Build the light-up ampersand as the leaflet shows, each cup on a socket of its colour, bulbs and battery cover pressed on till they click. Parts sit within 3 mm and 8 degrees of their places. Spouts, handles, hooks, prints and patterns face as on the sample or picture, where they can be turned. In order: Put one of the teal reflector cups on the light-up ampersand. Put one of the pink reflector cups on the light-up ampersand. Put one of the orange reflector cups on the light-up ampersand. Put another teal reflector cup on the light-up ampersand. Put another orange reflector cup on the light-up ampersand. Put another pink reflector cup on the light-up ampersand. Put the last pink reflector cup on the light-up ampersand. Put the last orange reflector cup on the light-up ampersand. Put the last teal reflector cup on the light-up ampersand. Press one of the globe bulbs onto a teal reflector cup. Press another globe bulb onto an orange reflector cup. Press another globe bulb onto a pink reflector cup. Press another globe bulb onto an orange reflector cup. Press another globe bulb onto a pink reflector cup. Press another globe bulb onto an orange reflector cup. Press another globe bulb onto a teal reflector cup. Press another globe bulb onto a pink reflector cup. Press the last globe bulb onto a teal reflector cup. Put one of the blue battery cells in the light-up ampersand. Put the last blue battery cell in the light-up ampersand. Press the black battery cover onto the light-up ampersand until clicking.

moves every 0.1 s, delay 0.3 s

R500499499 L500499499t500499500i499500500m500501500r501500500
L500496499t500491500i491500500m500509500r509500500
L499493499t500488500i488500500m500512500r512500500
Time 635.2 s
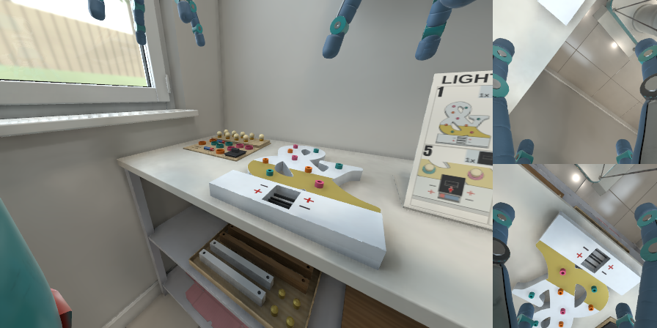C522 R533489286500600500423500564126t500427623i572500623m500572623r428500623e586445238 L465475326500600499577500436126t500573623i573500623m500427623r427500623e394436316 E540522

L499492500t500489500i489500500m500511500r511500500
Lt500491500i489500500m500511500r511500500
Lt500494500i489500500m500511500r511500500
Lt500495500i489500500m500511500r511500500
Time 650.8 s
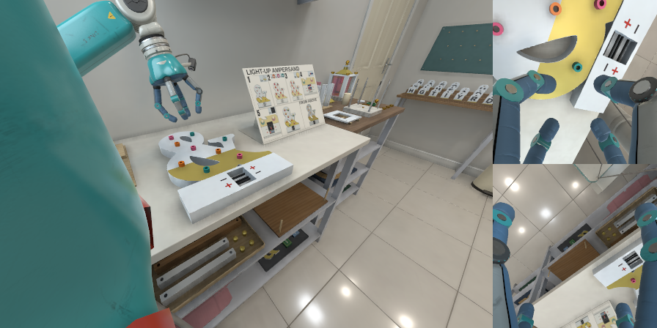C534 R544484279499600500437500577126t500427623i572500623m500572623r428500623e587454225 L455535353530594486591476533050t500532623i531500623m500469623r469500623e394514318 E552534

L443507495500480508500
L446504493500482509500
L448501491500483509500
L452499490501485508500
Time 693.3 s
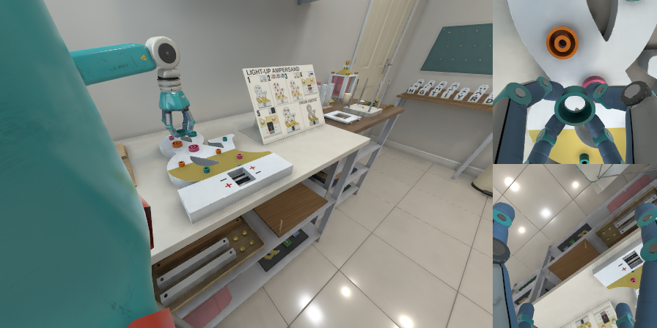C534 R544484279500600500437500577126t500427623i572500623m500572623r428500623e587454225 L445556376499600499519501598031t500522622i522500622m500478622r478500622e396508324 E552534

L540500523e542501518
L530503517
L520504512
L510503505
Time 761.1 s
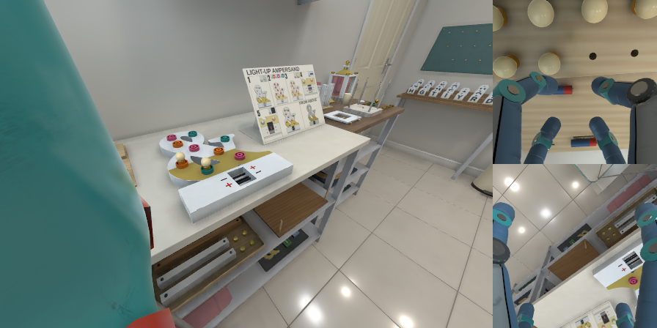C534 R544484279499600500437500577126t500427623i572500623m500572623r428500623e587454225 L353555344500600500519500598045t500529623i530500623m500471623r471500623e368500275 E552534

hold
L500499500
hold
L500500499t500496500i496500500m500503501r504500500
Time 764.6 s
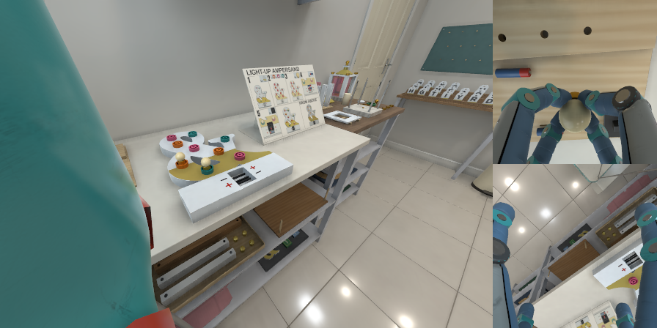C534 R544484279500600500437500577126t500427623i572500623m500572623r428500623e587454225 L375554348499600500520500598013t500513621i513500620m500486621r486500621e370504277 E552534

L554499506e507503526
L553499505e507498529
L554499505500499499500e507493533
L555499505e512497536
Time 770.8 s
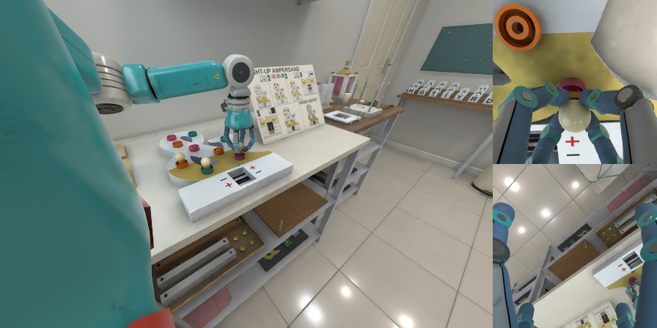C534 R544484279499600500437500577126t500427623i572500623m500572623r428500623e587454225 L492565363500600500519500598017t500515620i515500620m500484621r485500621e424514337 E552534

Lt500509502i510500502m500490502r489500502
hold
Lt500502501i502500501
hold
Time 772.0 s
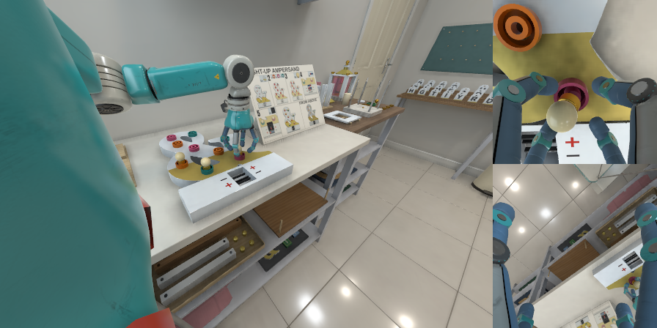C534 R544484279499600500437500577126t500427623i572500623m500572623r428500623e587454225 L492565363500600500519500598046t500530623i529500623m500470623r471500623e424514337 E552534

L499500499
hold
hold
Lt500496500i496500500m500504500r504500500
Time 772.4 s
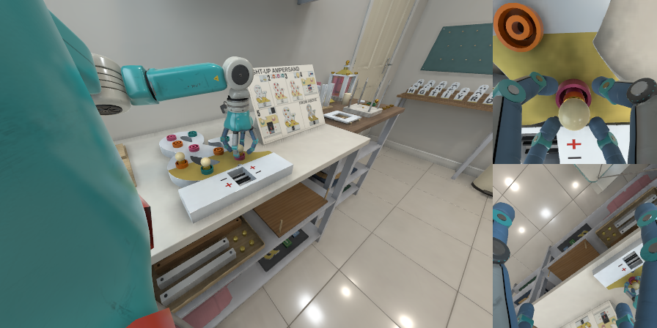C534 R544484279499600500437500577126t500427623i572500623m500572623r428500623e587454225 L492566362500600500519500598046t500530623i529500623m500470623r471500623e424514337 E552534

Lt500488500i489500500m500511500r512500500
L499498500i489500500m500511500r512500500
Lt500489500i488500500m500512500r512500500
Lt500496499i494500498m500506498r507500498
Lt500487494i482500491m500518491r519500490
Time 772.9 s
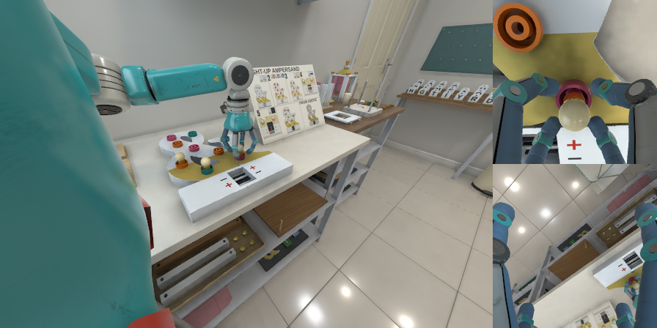C534 R544484279499600500437500577126t500427623i572500623m500572623r428500623e587454225 L492566362500600500519500598039t500526623i526500623m500473623r474500623e424514337 E552534

Lt500498499i497500499m500503499r504500498
Lt500490495i485500493m500516492r517500491
Lt500484491i477500486m500525485r526500484
Lt500483490i475500484m500527483r528500482
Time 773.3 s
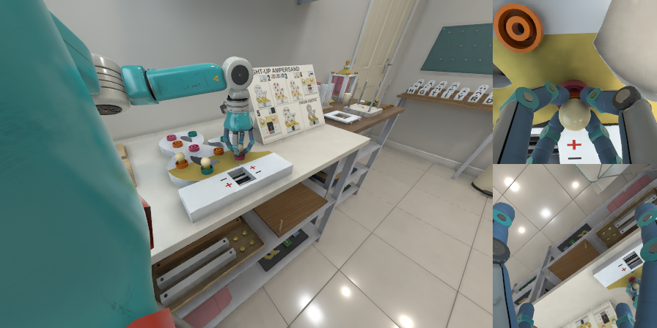C534 R544484279499600500437500577126t500427623i572500623m500572623r428500623e587454225 L492566362500600500519500598018t500515622i515500621m500484622r484500622e424514337 E552534

Li476500484
hold
Lr526500483
Lm500525484
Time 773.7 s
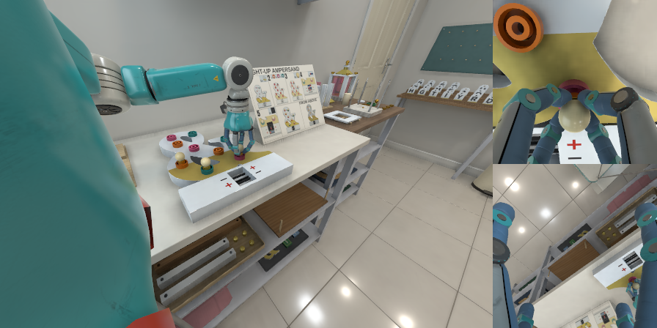C534 R544484279499600500437500577126t500427623i572500623m500572623r428500623e587454225 L492566362500600500519500598014t500513621i513500621m500485622r486500622e424514337 E552534

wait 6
L500499500
L500503500
L499507500
L499510500
L499513500499500501500t500483489i474499482m499529480r529499480
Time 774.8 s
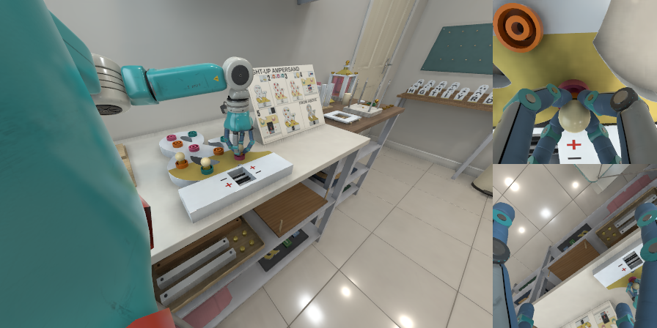C534 R544484279499600500437500577126t500427623i572500623m500572623r428500623e587454225 L492566362500600500519500598014t500513621i513500621m500485622r486500622e424514337 E552534

L499513500t500480486i471500478m500531477r532500476
Lt500478484i468500474m500534473r534500472
hold
Lm500534474r534500473
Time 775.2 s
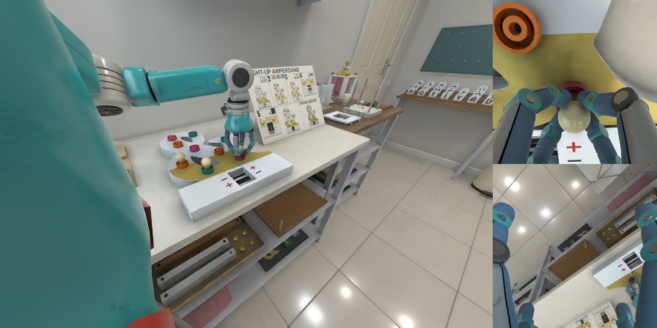C534 R544484279500600500437500577126t500427623i572500623m500572623r428500623e587454226 L492567363500600500519500598013t500512621i513500621m500485621r486500621e425515337 E552534

L499511500t500483489i474500482m500527482r527500481
L499506500t500494497i490500495m500510495r510500495
L499501500t500501500i501500500m500499500r499500500
L499500500t500502500i502500500m500499500r499500500
Lt500503500i503500500m500498500r498500500
L499500499t500504500i503500500m500497500r497500500
Lt500513501i513500501m500488501r487500501
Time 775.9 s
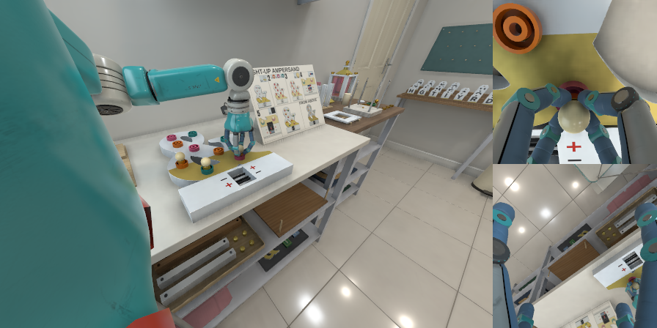C534 R544484279499600500437500577126t500427623i572500623m500572623r428500623e587454225 L492567362499600499519501598017t500513621i514500621m500483622r484500622e424514337 E552534

L499499499t500513502m500486501r485500501
L500496499i511500502m500490501r488500501
L500489499t500505501m500496501r495500501
L498482500
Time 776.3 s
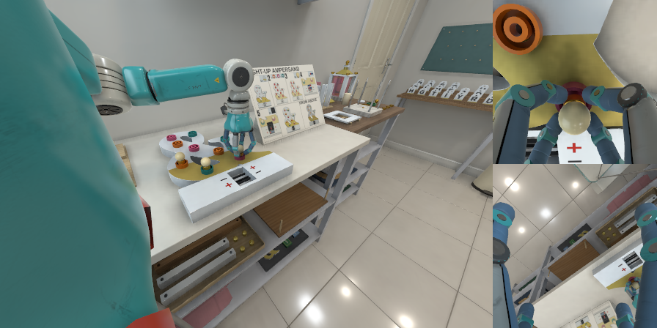C534 R544484279499600500437500577126t500427623i572500623m500572623r428500623e587454225 L491567362499600499519501598031t500522622i521500622m500477622r478500622e424514337 E552534

L491475499
L481472497t500501500i501500500
L465478495
L452487494e455485487
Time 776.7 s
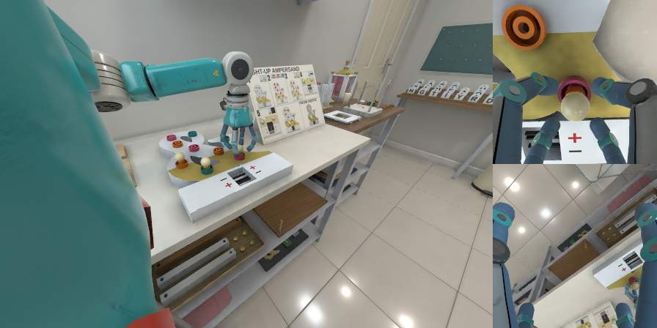C534 R544484279499600500437500577126t500427623i572500623m500572623r428500623e587454225 L491562362499600499519501598045t500529623i529500623m500470623r470500623e424513338 E552534

L446493493500501500500
L446497493
L445499493
L446499493
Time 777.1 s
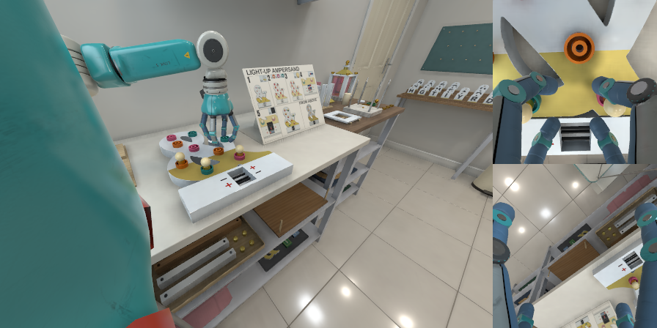C534 R544484279499600500437500577126t500427623i572500623m500572623r428500623e587454225 L475554360500600499519501598046t500530623i529500623m500470623r470500623e410506336 E552534

L446499492e461486467
L446500492e464491463
L445500491
L445499492
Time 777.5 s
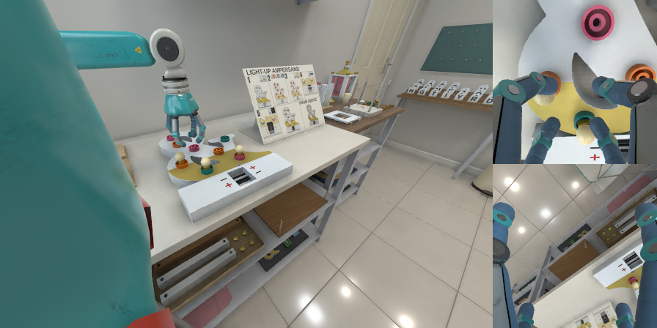C534 R544484279499600500437500577126t500427623i572500623m500572623r428500623e587454225 L451554358500600500519500598046t500530623i529500623m500470623r470500623e390497325 E552534

L445499492
L446500492
L446500492e484500460
L446499492500501501500e489509460
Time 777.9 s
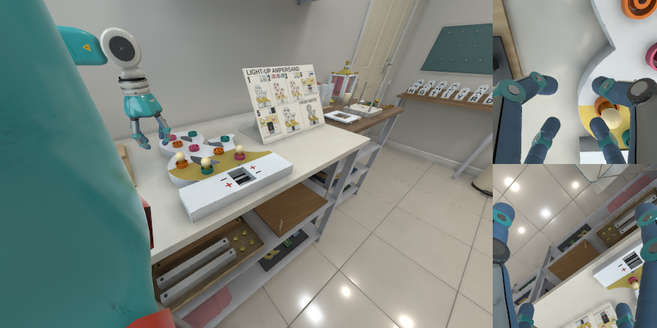C534 R544484279499600500437500577126t500427623i572500623m500572623r428500623e587454225 L428553354500600500519500598046t500530623i529500623m500470623r470500623e376493308 E552534

L445499491e494515461
L446499491e498518464
L445499491e499513469
L445499491e500509474
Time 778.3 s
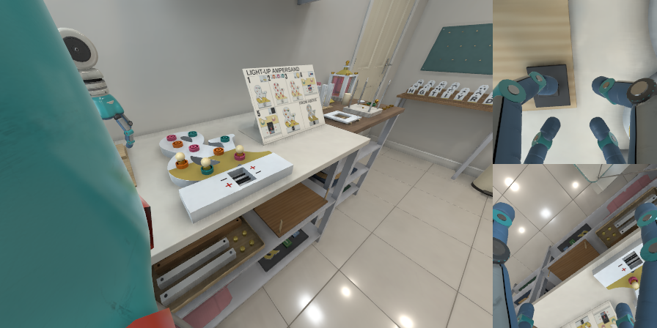C534 R544484279499600500437500577126t500427623i572500623m500572623r428500623e587454225 L404553350500600500520500598046t500530623i530500623m500470623r470500623e369493290 E552534

L445499491e501507479
L446499490e500503483
L446499490e501505488
L447499490e501503492
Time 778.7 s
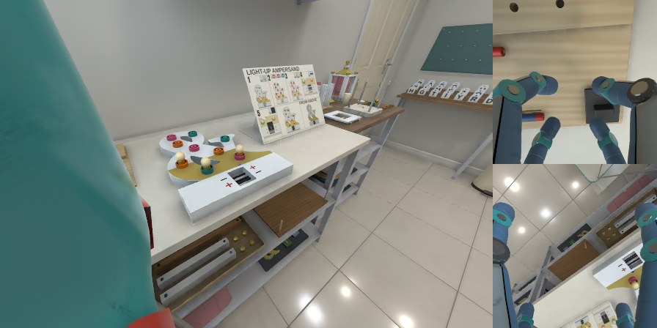C534 R544484279499600500437500577126t500427623i572500623m500572623r428500623e587454225 L381553345500600500519500598046t500530623i530500623m500470623r470500623e368499276 E552534

L447501490e499497495
L446501490e499498500
L450504491e502505504
L458508492
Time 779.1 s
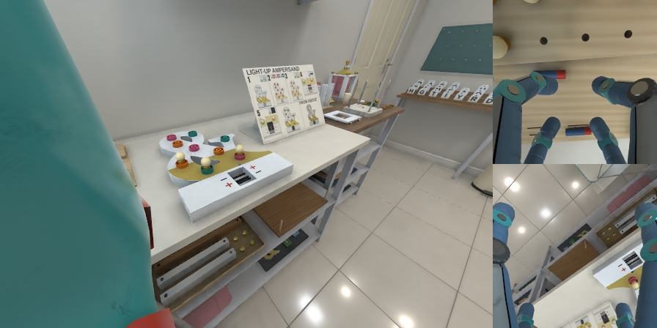C534 R544484279499600500437500577126t500427623i572500623m500572623r428500623e587454225 L357553340500600500519500598046t500530623i530500623m500470623r470500623e368501270 E552534

L471512494
L482513497
L492509499
hold
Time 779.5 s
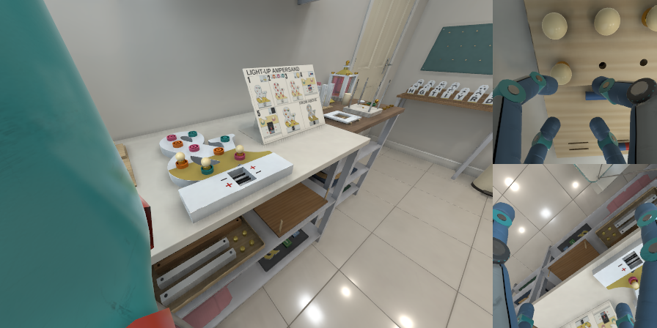C534 R544484279500600500437500577126t500427623i572500623m500572623r428500623e587454225 L338556336500600500520500598046t500530623i530500623m500470623r470500623e369501271 E552534

hold
hold
L500508500t500496500i496500500m500504500r504500500
L500517500t500493498i490500497m500510497r511500497
L500521500t500497500i497500500m500503500r504500500
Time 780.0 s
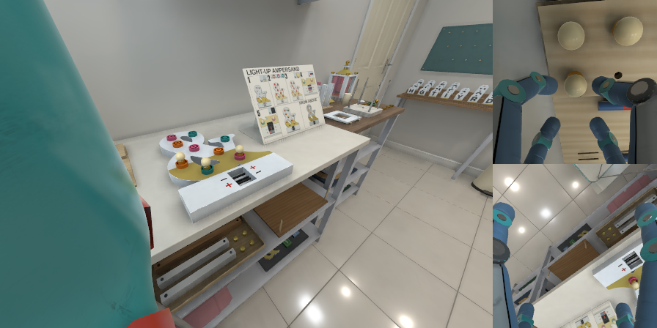C534 R544484279500600500437500577126t500427623i572500623m500572623r428500623e587454225 L335559335500600500520500598046t500530623i530500623m500470623r470500623e369501273 E552534

L499519500500499500500t500492498i488500496m500512496r512500496
L500515500t500485494i479500490m500522490r522500490
L500510500t500501501i503500501m500497501r497500501
L500505500
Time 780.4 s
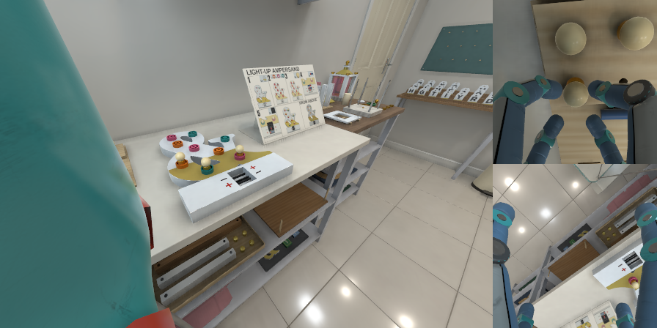C534 R544484279500600500437500577126t500427623i572500623m500572623r428500623e587454225 L335566335499600500520500598035t500525622i524500622m500477622r477500622e370504273 E552534

Lt500510504i512500505m500487505r488500504
Lt500505501m500493502r493500502
Lt500502500i502500501m500498501r498500501
hold
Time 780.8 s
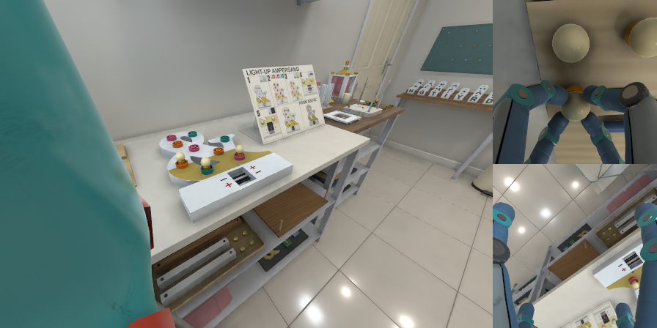C534 R544484279499600500437500577126t500427623i572500623m500572623r428500623e587454226 L334570335499600500519500598028t500522622i521500621m500480621r480500622e371505275 E552534

Lt500499500m500501500r501500500
Lt500491500i490500499m500509499r509500499
Lt500495499i494500498m500506498r506500498
Lt500488495i481500492m500519492r519500492
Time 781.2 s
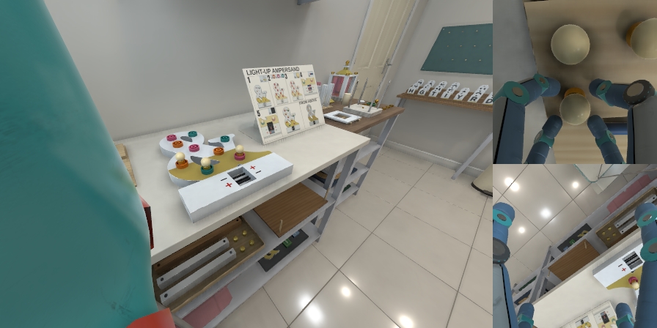C534 R544484279499600500437500577126t500427623i572500623m500572623r428500623e587454225 L334571335499600500519500598039t500526623i527500624m500473624r474500624e371506275 E552534

Lt500495500i495500500m500505500r505500500
Lt500500501i503500501m500497501r497500501
Lt500493497i489500495m500510495r511500495
Lt500482489i473500483m500526483r527500483
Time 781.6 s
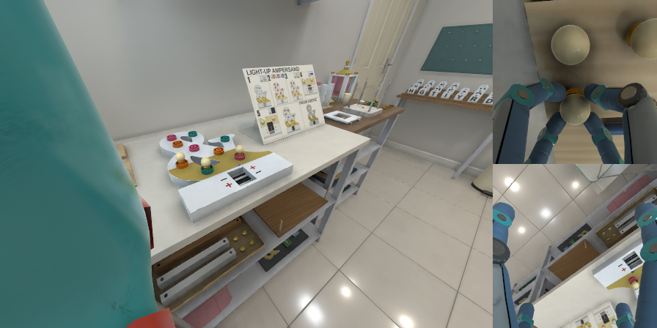C534 R544484279500600500437500577126t500427623i572500623m500572623r428500623e587454225 L334571335499600500519500598025t500519622i519500622m500481622r481500622e371506275 E552534

Lt500476483i466500474m500535474r534500474
L500495500t500480486i471500478m500529479r529500478
L500487500i472500479m500527479r528500479e499498498
L505476500m500527480e497495495
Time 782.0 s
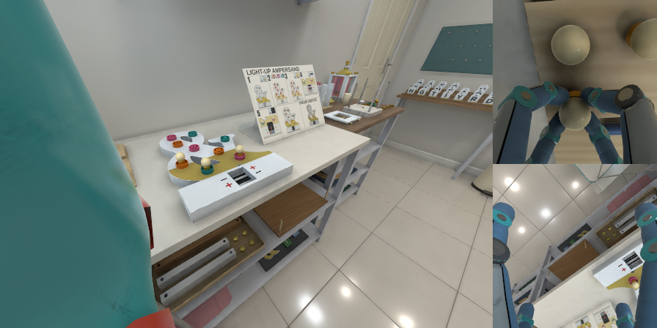C534 R544484279500600500437500577126t500427623i572500623m500572623r428500623e587454225 L334571335499600500519500598015t500515621i514500620m500486620r486500620e371506275 E552534

L513467502e495491492
L526467505e496492491
L541474508e499498493
L551484510e502504497
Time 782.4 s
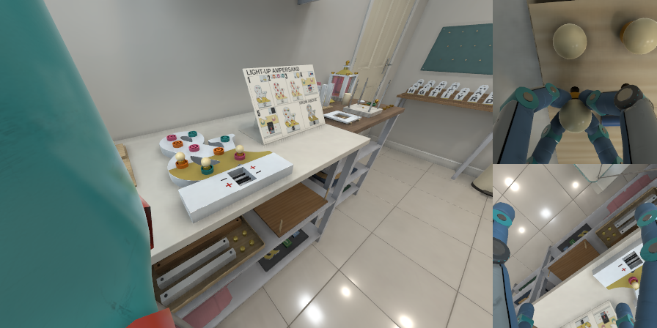C534 R544484279500600500437500577126t500427623i572500623m500572623r428500623e587454225 L335566336499600500519500598013t500514620i514500620m500487619r487500620e370504273 E552534

L555492511e504509502
L556497512e506512507
L555499512e507513511
L555499512e508514514
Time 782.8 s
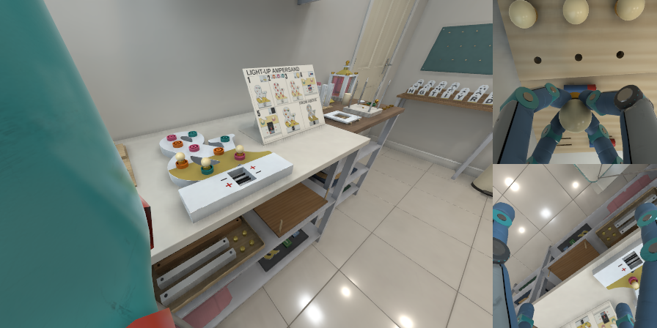C534 R544484279500600500437500577126t500427623i572500623m500572623r428500623e587454225 L351555340499600500519500598013t500514620i513500620m500487619r487500620e370503270 E552534

L556499512e509514518
L556499512e505506522
L555499512i473500480m500528479r527500480e503499525
L556499512e503495529
